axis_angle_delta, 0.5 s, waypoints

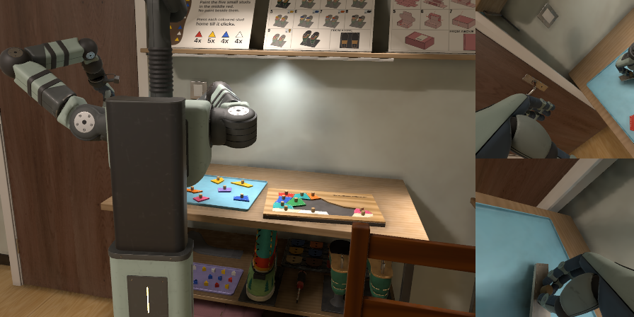R 582 62 825, -1 -1 -100, 98 22 -1, 8, tips 13 27 104, 20 48 105, 5 46 105, -9 34 54. L 440 300 1116, 0 0 -100, -100 0 0, 81, tips 13 10 103, 18 -89 104, 3 -89 105, -11 -90 102. Base. Camera -1097 -281 1364, 96 6 -26, 6 -100 2

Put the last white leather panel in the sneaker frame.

right position: -0.5 -0.9 2.3; gripper: 0.5; thumb: 0.0 0.1 0.0; index: -0.1 -0.1 0.0; middle: 0.0 -0.1 0.0; ring: 0.0 0.0 0.0
left position: 0.0 -0.1 0.0; rotation: 0.98 0.17 -0.01 0.1
base: 0.0 0.0 0.0
